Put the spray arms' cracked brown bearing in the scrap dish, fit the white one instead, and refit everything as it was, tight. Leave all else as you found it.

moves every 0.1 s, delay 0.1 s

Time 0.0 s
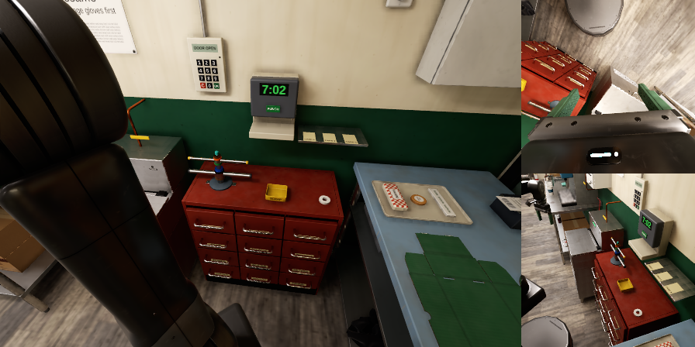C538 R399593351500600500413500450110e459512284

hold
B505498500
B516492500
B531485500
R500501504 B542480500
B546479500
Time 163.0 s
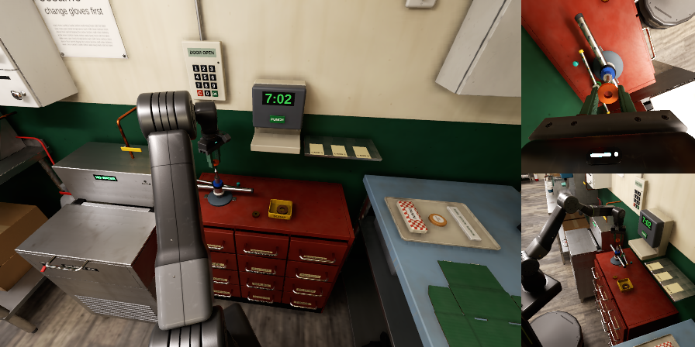C538 R451640442500600500449500414034e453548355

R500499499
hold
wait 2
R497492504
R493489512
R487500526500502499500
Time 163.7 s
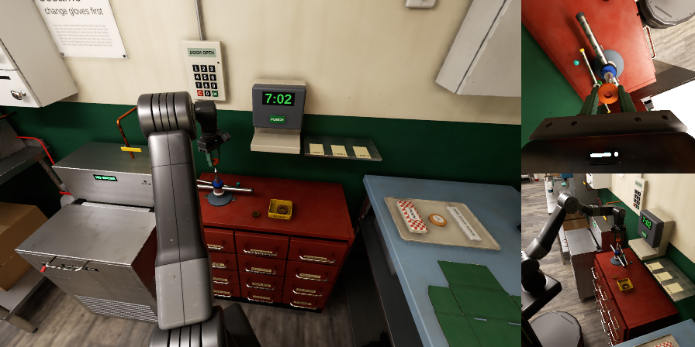C538 R451639444500600500449500414034e452549356

R482517536500504499500
R482537537500506500500
R486550530501507500500
R491558520501507500500
R495558511501506500500
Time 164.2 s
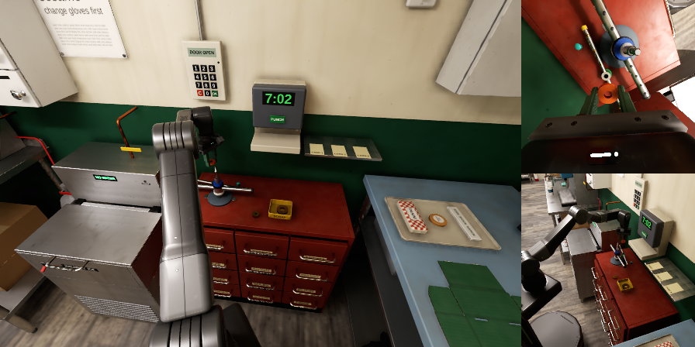C538 R443655460501600499441500419034e447571369

R498548505501504501500
R499533501501502501500
R500516499
R500505498
hold
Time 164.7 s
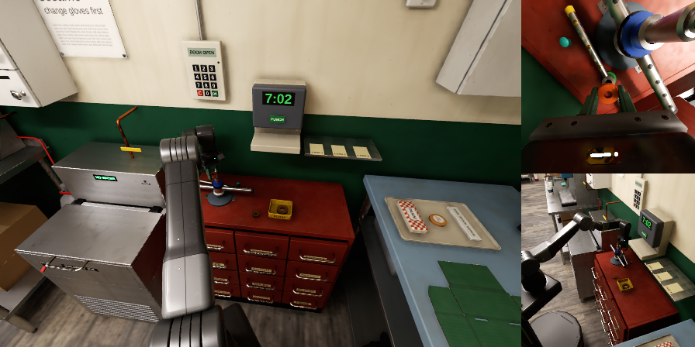C538 R442674463500600500437500422034e446585375

hold
R500508498
R501518496
R501521497
R501517498
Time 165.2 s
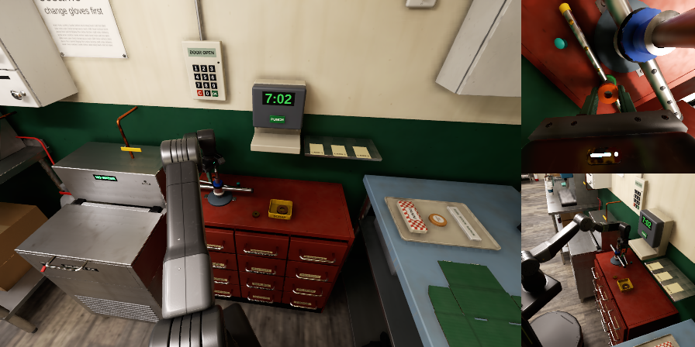C538 R443680462500600500437500422034e446586376

R500512499
R500508499
R500504499
hold
hold
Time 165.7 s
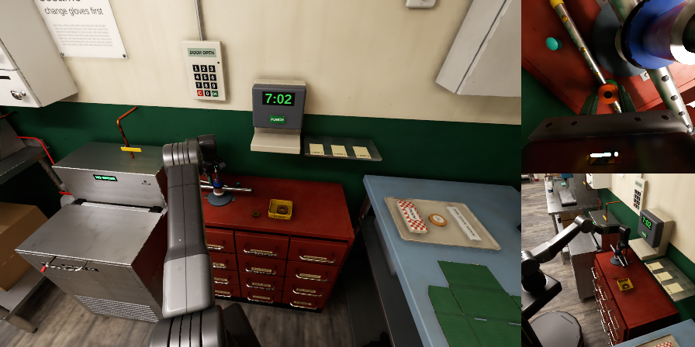C538 R443685462500600500437500422034e446590377

R500500499500500500516
hold
hold
hold
hold
hold
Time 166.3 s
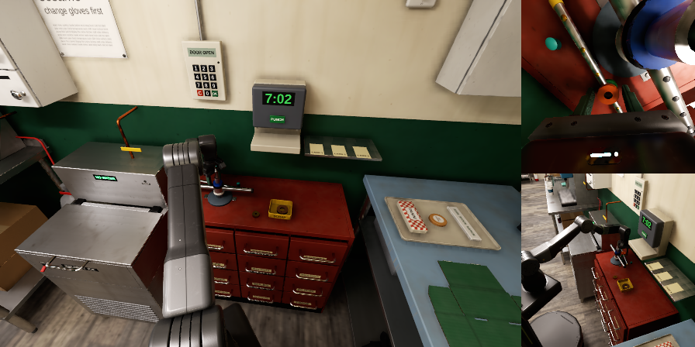C538 R443685462500600500437500422050e446590377

R499503499
R499512499
R499514499500500499460
R500507498500500499460
R500501498500500500460
hold
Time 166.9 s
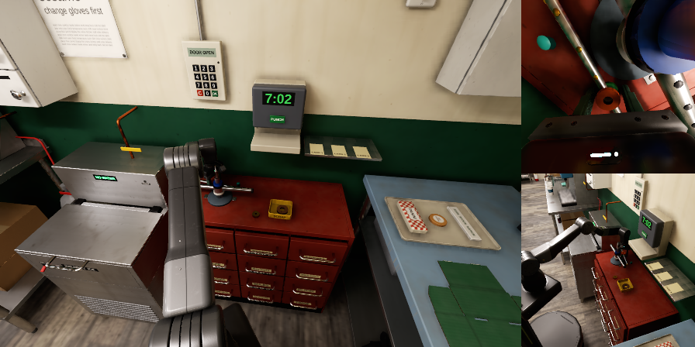C538 R443690462501600500437500422050e445593377

R500499499500500500465
hold
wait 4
R500486499
R500471498
R500457497501499500500
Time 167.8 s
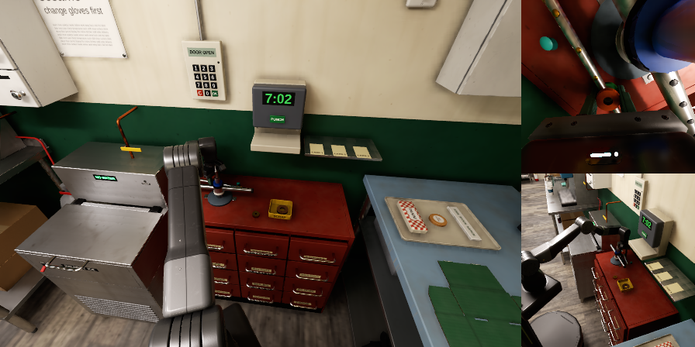C538 R443686462501600500437500422035e445592377

R501450496501497500500
R502446493500496500500
R503446491500496500500
R505448487500495500500
R506449484500495500500
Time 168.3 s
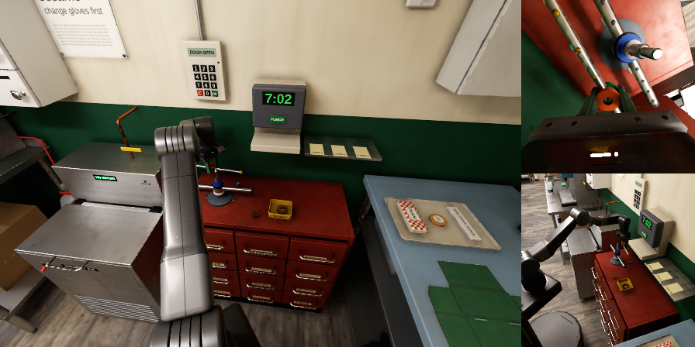C538 R444660459500600501442501419035e447575371

R509452479499496500500
R511456474499496500500
R513467470500496500500
R513478469
R510493476500499500500
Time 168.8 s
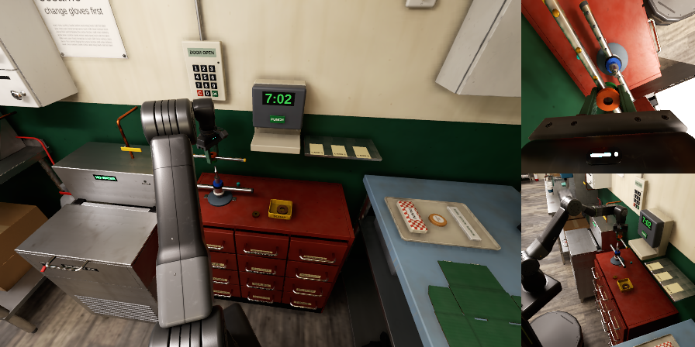C538 R449639447500600501449501414035e451554359

R505503486
R502507494
R500505497
R500502498
hold
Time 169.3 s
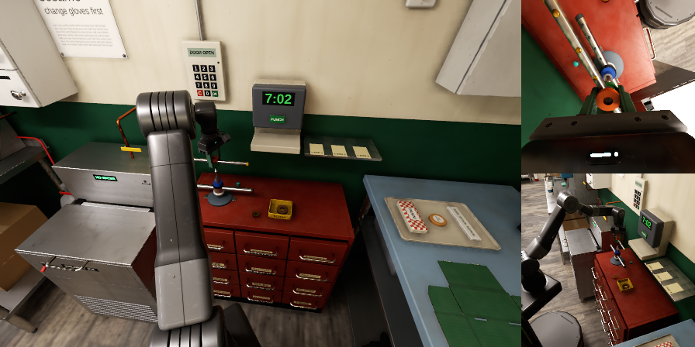C538 R452640442500600500449500414035e453548355

hold
hold
R500508499
R500517500500499500500
R500517499
R500511499500500500500
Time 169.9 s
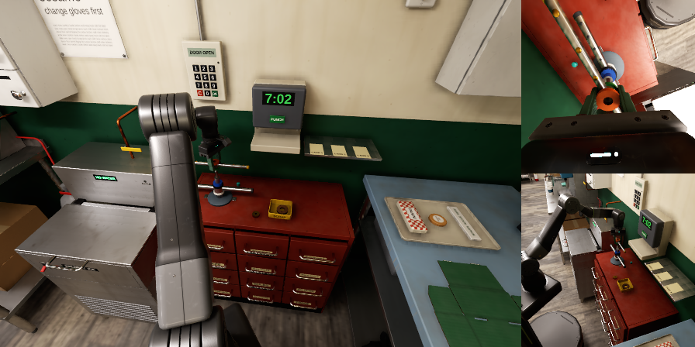C538 R452646442500600500450500414035e452549356

R500507498
R499506499
hold
R499500499
hold
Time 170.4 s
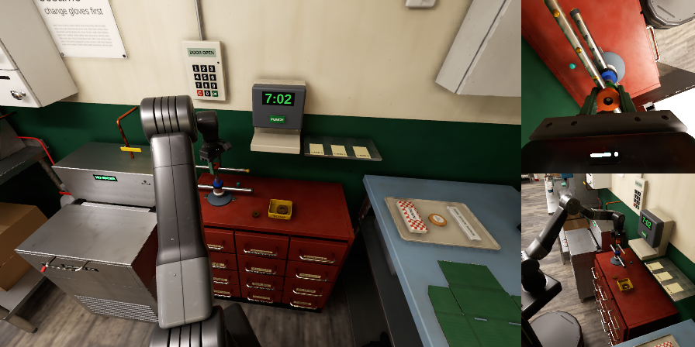C538 R452649442500600500449500414035e452551358

hold
R499510499
R499521499
R499521499
R499513499
R499507499
hold
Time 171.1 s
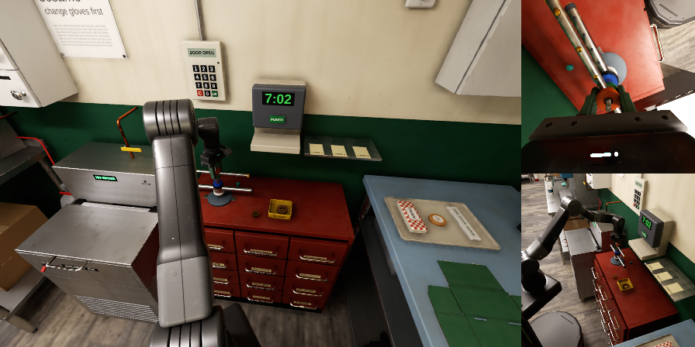C538 R452656442500600500449500414035e451554360

hold
R499507499500500500519
hold
hold
R500504499
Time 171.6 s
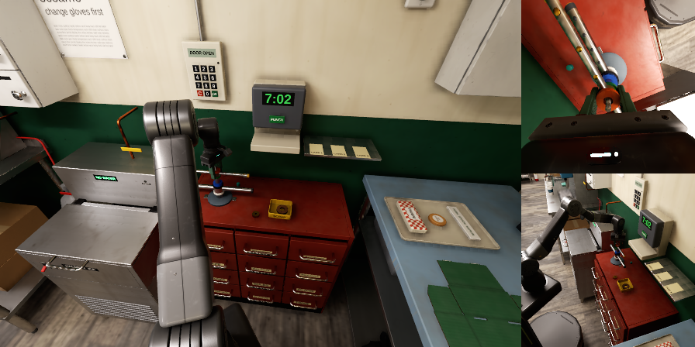C538 R451657442500600500449500414045e451555361

hold
hold
hold
hold
R500484499
R500470498500500500492
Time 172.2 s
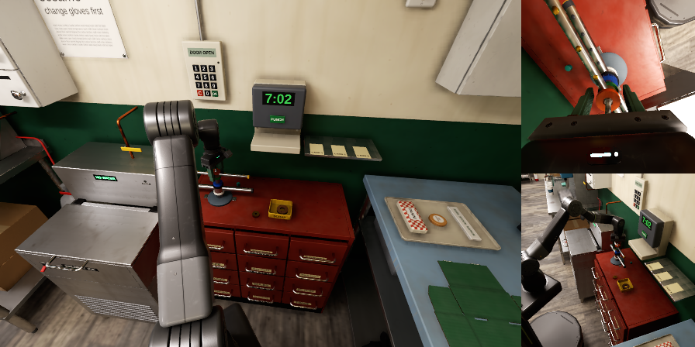C538 R452658442500600500449500414054e451555360

R502469493500498500500
R506479486500496500500
R514491474500491500500
R522502463500485500500
R529512459500479500500
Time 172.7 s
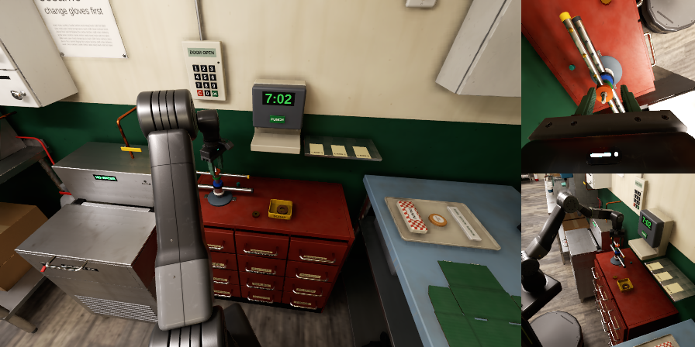C538 R455647436500600500456500410046e454546353

R531519461500475500500
R533524466500472500500
R534527470500471500500
R536529476500471500500
R537531482500472499500
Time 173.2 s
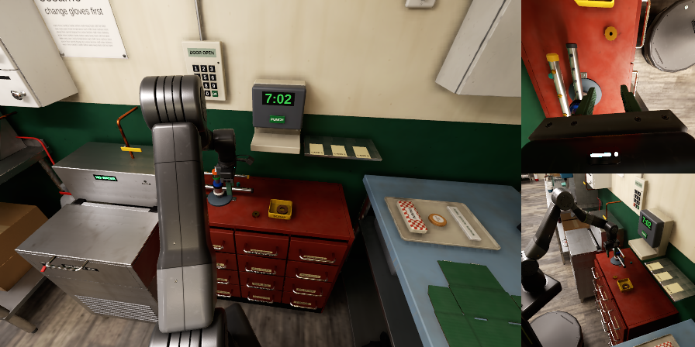C538 R471658417500600500501500400046e462539347

R538534489500473499500
R538536494500476500500
R534535500500482500500
R527530504500487500500
R515520503
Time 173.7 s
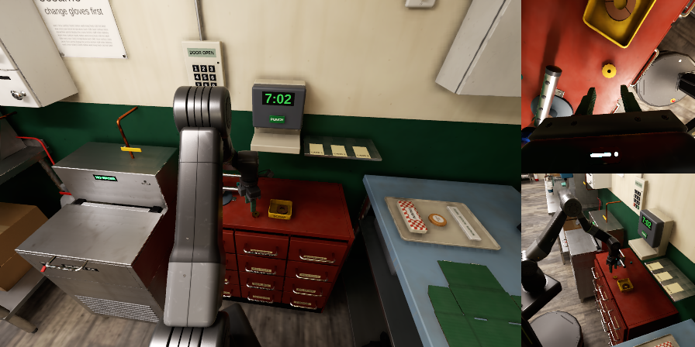C538 R491676412500600500545500410046e472547355

R505511500500498499500
R499504499
hold
R500499499501500500500
hold
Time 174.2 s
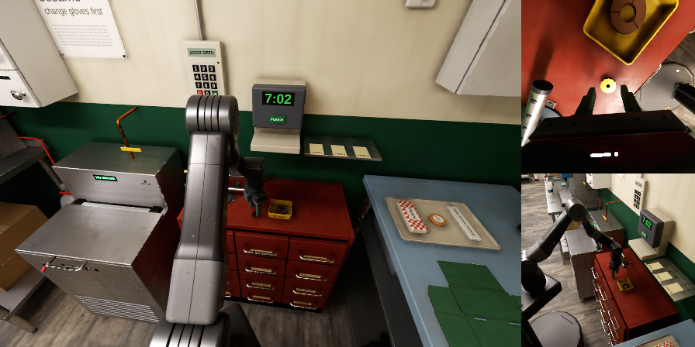C538 R495683413500600499550499413046e474551359

hold
R500507499
R500515499
R500516499
R500512499
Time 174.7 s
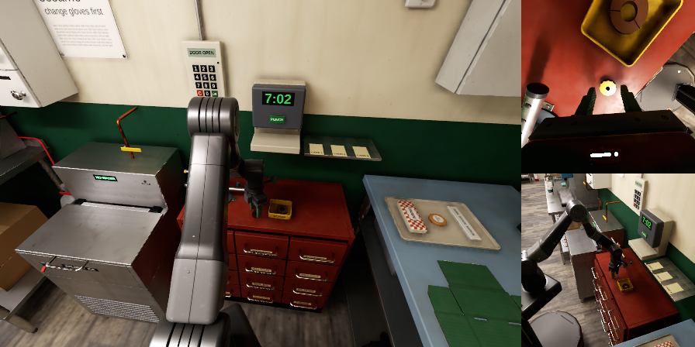C538 R495686413500600500550500413046e475553361

R500506499
hold
hold
R499499499500500500460
R499499499500500500460
R500499499500500500460
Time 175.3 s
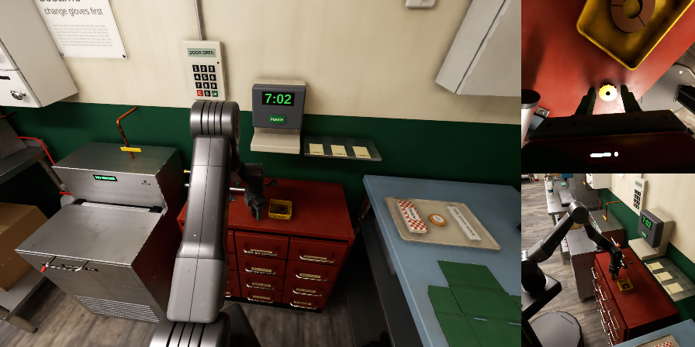C538 R495690413500600500550500413046e475556362

hold
R500499499500500500467
hold
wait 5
R498486496500499500500
R495472493500497500500
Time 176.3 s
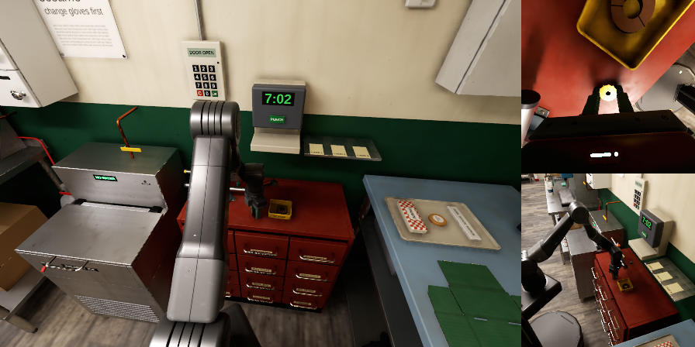C538 R495689413500600500550500414029e475556362

R487461484500492500500
R478458476500488500500
R471457474500484500500
R467458478500481500500
R464460487500479500500
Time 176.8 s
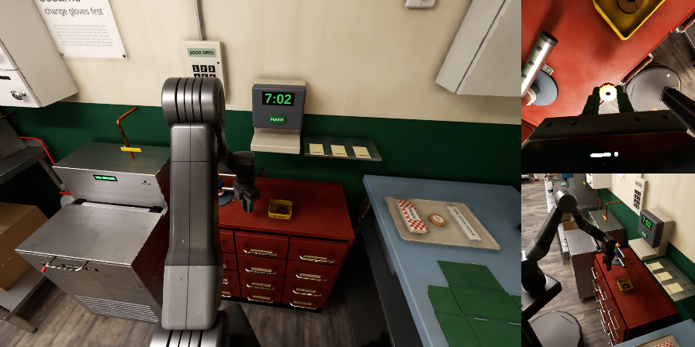C538 R484668404500600500567500426029e469540349

R462461497500478500500
R462464510500477501500
R464466521499477501500
R468470530499478500500
R471474537500478500500
